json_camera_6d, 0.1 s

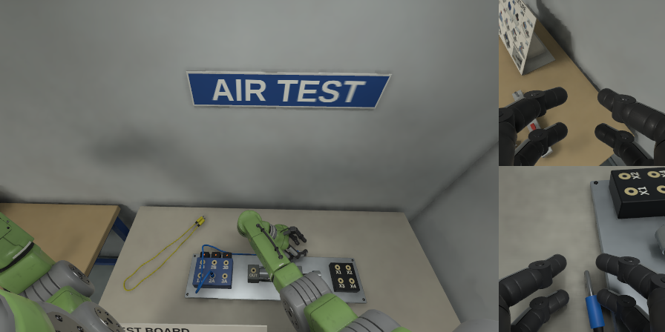R 196 311 843, 78 46 42, -7 74 -67, 25, tips 18 -21 147, 18 20 146, -18 22 147, -18 -21 147. L -672 30 509, -61 10 78, 60 -59 54, 26, tips 18 21 146, 18 -21 147, -18 -21 147, -18 21 147. Base. Camera 867, 0 -68 -73
{"right": {"position": [0.196, 0.311, 0.843], "rotation": [0.617, -0.496, -0.611, -0.072, 0.737, -0.672], "gripper": 0.025, "thumb": [0.018, -0.021, 0.147], "index": [0.018, 0.020, 0.146], "middle": [-0.018, 0.022, 0.147], "ring": [-0.018, -0.021, 0.147]}, "left": {"position": [-0.672, 0.030, 0.509], "rotation": [-0.519, -0.800, -0.301, 0.597, -0.591, 0.543], "gripper": 0.026, "thumb": [0.018, 0.021, 0.146], "index": [0.018, -0.021, 0.147], "middle": [-0.018, -0.021, 0.147], "ring": [-0.018, 0.021, 0.147]}, "base": [0.000, 0.000, 0.000]}

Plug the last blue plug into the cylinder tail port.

{"right": {"position": [0.189, 0.312, 0.849], "rotation": [0.619, -0.497, -0.609, -0.074, 0.735, -0.675], "gripper": 0.025, "thumb": [0.018, -0.021, 0.147], "index": [0.018, 0.021, 0.146], "middle": [-0.018, 0.027, 0.148], "ring": [-0.018, -0.021, 0.146]}, "left": {"position": [-0.672, 0.029, 0.510], "rotation": [-0.519, -0.800, -0.301, 0.597, -0.591, 0.543], "gripper": 0.026, "thumb": [0.018, 0.021, 0.146], "index": [0.018, -0.021, 0.147], "middle": [-0.018, -0.021, 0.147], "ring": [-0.018, 0.021, 0.147]}, "base": [0.000, 0.000, 0.000]}
